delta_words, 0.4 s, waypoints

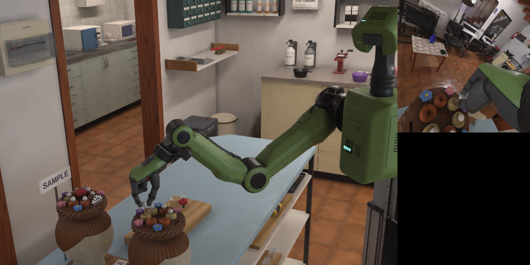R -171 631 1206, -6 100 -2, -94 -6 -32, 2, tips 15 35 124, 16 58 125, 7 45 62, -10 43 56. Base. Camera 1734, -1 33 94, 100 3 0

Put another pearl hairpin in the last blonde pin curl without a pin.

R down 9 close 2t501511497i501491497m500500500r500500500 B500500500
